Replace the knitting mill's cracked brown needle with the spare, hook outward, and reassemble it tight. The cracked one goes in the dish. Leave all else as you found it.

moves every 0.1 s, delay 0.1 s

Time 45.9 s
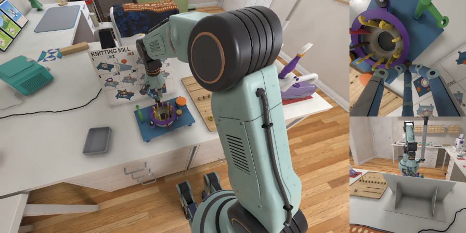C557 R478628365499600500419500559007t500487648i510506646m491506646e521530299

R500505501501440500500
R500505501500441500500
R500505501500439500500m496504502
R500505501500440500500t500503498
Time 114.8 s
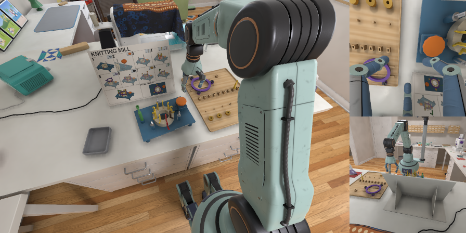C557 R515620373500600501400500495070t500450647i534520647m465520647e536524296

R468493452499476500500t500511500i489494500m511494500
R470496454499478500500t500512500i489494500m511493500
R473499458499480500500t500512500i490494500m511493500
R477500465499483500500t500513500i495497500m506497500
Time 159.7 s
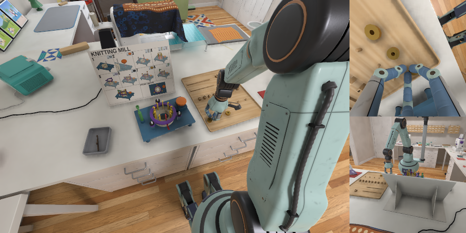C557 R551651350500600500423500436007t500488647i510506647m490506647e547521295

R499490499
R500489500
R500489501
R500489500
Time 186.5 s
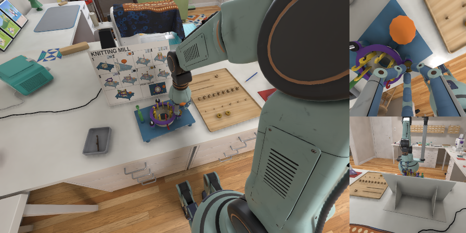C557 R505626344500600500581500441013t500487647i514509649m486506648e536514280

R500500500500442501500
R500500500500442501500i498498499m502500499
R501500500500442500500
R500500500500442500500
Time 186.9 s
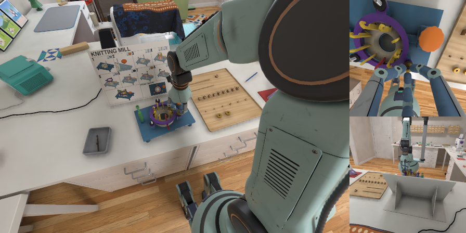C557 R505626344500600500597500523009t500487647i511506647m489506646e536514280

R500500500500442501500i499500500
R500500500500443501500
R500500500500443500500
R500500500500442500500
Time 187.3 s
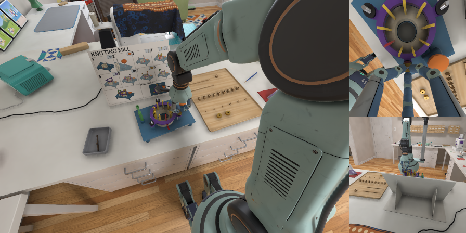C557 R505626344500600500545500589008t500487647i510506647m489506646e536514280

R500500500500442500500
R500500500500442500500
R500500500500442501500
R500500501500442501500
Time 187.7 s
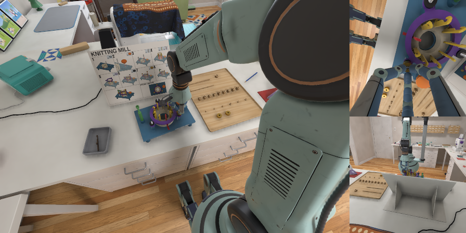C557 R505626344500600500460500592008t500487647i510506647m489506646e536514280

R500500500500442500500
R500501500500442500500
R500501500500442500500
R500500500500442500500
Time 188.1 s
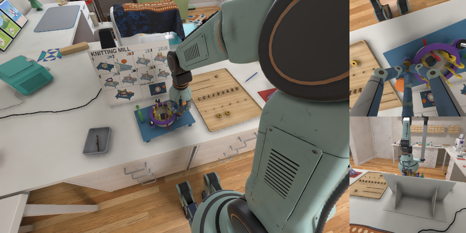C557 R505626344500600500404500528008t500487647i510506647m489506646e536514280

R500500500500446500500
R500505500500466500500
R500509500500488500500
R500506500
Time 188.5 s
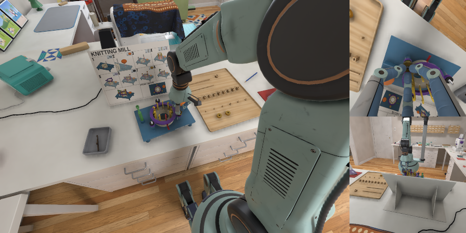C557 R505628344500600500406500466008t500488647i510506647m489506646e536515281

hold
hold
R500505500500525500500
R500505500500549500500
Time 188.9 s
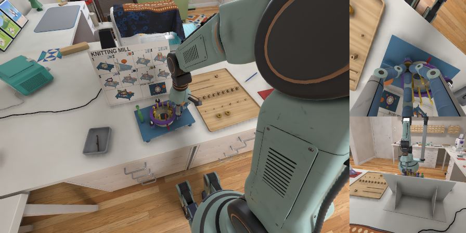C557 R505628344500600500402500479008t500488647i510506646m490506646e536515281

R500505500500558500500t500501500
R500505500500560500500
R499505500500559500500m500499500
R499505500500559500500m500499501
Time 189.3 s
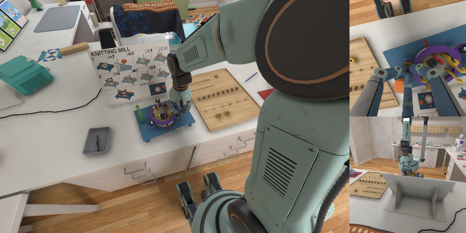C557 R506628344500600500421500561008t500488647i510506646m490506646e536515281

R499505500500559500500
R499505500500560500500
R499505500500560500500
R499505500500560500500
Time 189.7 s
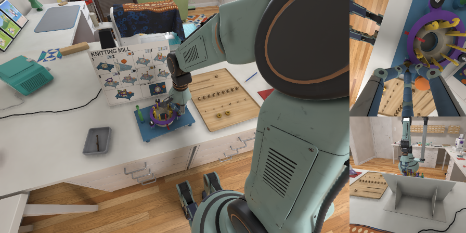C557 R506628344501600500496500600007t500488646i510505646m490506647e536515281

R499505500500559501500
R499505499500559501500
R499505499500559500500i501501501
R499504500499560500500t500499501i502501501m498500501
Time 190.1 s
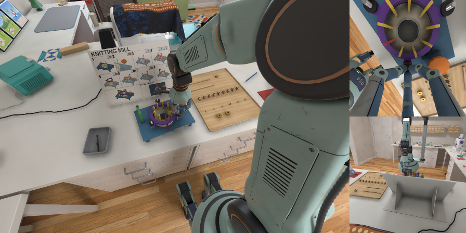C557 R506628344500600501574499567006t500489646i510505646m491506646e536515281

R499504500499560500500
R499505500500560500500t500498501
R499505500500559500500
R499504500500559500500
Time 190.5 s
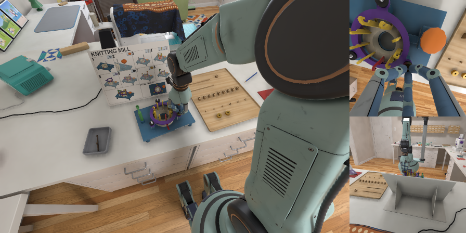C557 R506628344500600500599500486006t500490646i510506646m491507646e536515281

R499504500500559500500t500497501i503501501m497499501
R499504500500556500500
R499500501500535500500t500496501m496498501
R499495501500509500500
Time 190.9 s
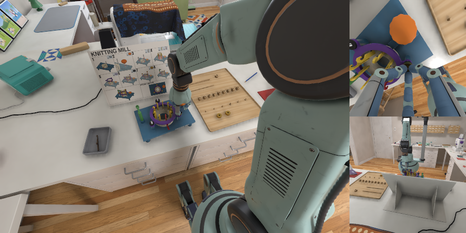C557 R506628344500600500565500424008t500488647i511506646m490506647e536515280

R499495500500479500500t500498501i501501501
R500497500500456500500t500501500i499500500m501501500
R500500500500446500500
R500500500500444500500
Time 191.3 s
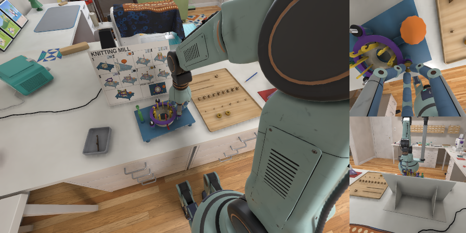C557 R505627344500600500595500468010t500487647i512507647m488506647e536514280

R500500500500443500500
R500500500500443500500
R500500500500443501500m501500500
R500500500500443501500
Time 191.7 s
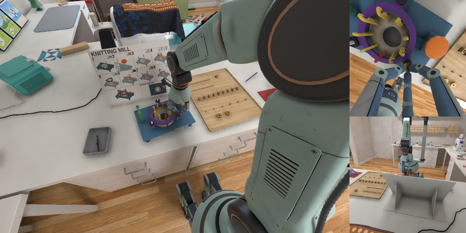C557 R505626344500600500580500560009t500487647i511506647m489506647e536514280

R501500500500442500500
R500500500500443500500
R500500500500443500500
R500500500500444500500
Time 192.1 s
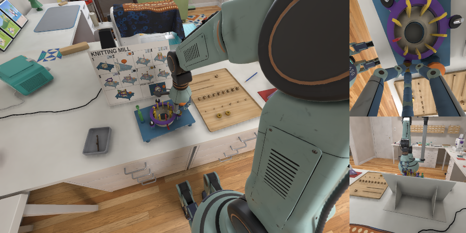C557 R505626344500600500518500598009t500487647i511506647m490506647e536514280

R500500500500443500500
R500501500500443500500
R500501500500443500500
R500500500500443500500
